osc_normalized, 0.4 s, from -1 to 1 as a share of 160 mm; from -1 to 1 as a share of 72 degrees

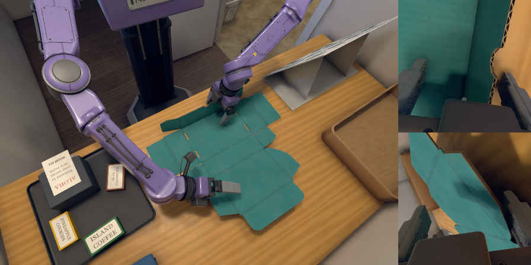R 706 -56 58, 37 79 -50, -21 -45 -87, 94. L 430 78 17, 1 -21 -98, -100 -1 -1, 94. Base. Camera 748 -216 713, -35 25 -90, 46 89 7

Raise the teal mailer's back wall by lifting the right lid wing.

[-0.009, 0.073, 0.022, 0.022, -0.093, 0.041, -1.00, 0.000, 0.000, 0.000, 0.000, 0.000, 0.000, -1.00, 0.000, 0.000, 0.000]
